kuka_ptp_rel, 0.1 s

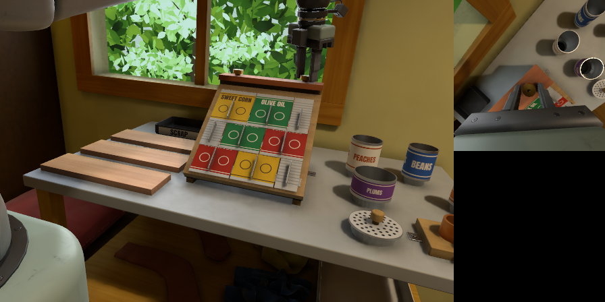R joints 15 68 -4 23 4 78 24, 781 -206 250, 19 -5 -98, -65 -76 -9, 35. Torso joints 576. Base. Camera -46 -257 326, 90 27 -34, 31 -95 6

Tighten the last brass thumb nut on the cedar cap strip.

PTP_REL {A1 0.21, A2 1.27, A3 1.14, A4 -2.64, A5 -1.17, A6 1.64, A7 -11.08}
